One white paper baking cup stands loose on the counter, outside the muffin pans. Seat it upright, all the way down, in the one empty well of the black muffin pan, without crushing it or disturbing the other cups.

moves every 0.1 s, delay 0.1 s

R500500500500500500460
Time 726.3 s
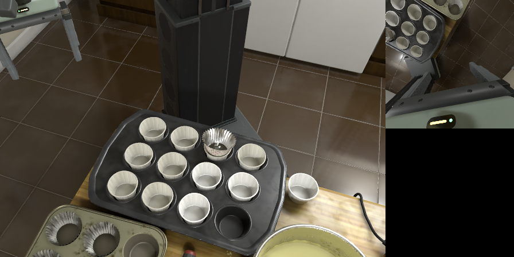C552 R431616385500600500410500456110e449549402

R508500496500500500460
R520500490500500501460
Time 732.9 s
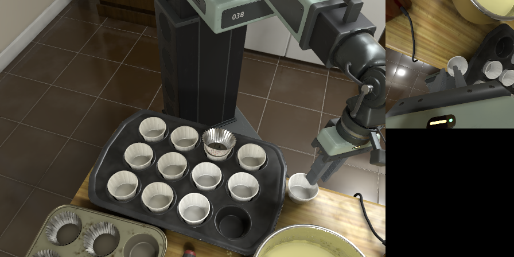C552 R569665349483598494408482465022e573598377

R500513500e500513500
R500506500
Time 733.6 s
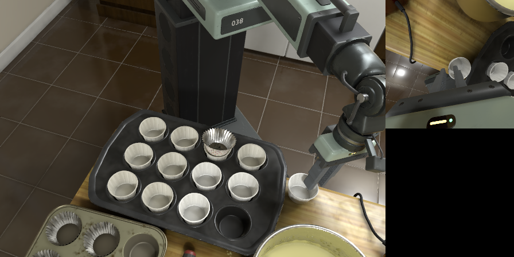C552 R569669349483598494408482465022e573603377

hold
hold
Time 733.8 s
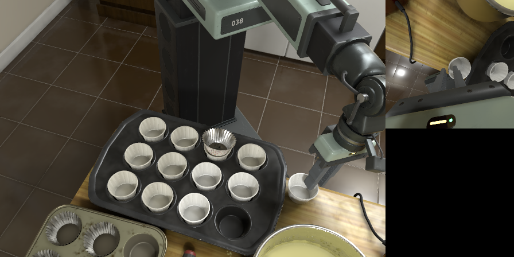C552 R569669349483598494408482465006e573603377

hold
hold
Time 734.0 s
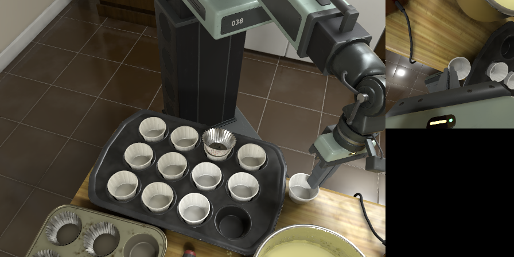C552 R569669349483598494408482465004e573603377

R500499500
R500494500e500495500
R500486500e500486500
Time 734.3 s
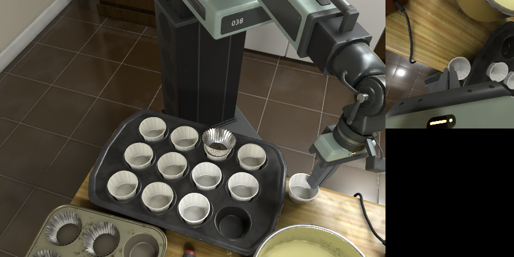C552 R569669349483598494408482465004e573603377

R500478500e501480500
R500474500e501477501
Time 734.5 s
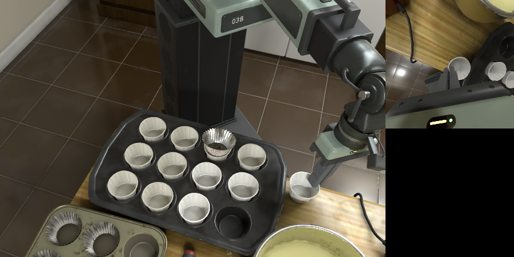C552 R569667349483598494408482465004e573601377

R500475500e501477500
R500479500e499479500
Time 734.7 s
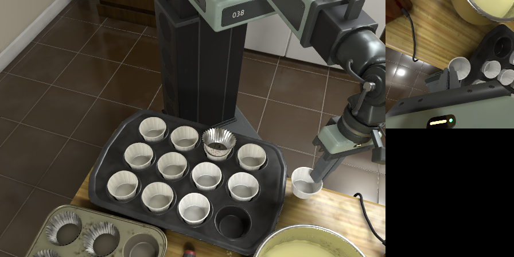C552 R569661349483598494408481465004e573596377

R500487500e499487500
R500496500
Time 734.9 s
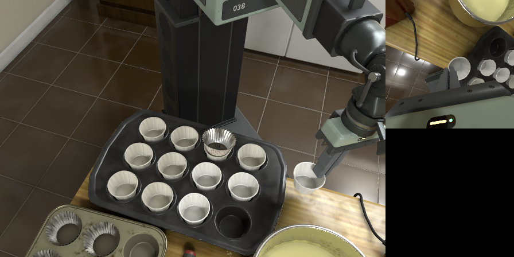C552 R569657349483598494408482465004e573591377

hold
hold
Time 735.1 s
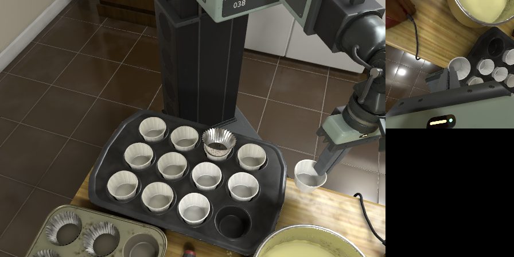C552 R569655349483598494408482465004e573590377

hold
R489500495
